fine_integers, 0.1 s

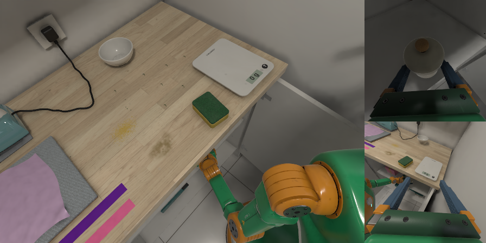R 318 -19 1120, 41 76 -50, 90 -41 12, 80. L 364 338 586, 75 19 -64, 24 -97 0, 69. Camera -5 335 1434, 50 7 -86, -1 -100 -9
31764,-1924,111972,-19643,-13553,-12289,8000,36448,33790,58643,-27283,-3381,-12859,6920

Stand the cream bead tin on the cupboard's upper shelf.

31761,-1926,111954,-19619,-13551,-12300,8000,37328,34686,56505,-26820,-4519,-12621,6632
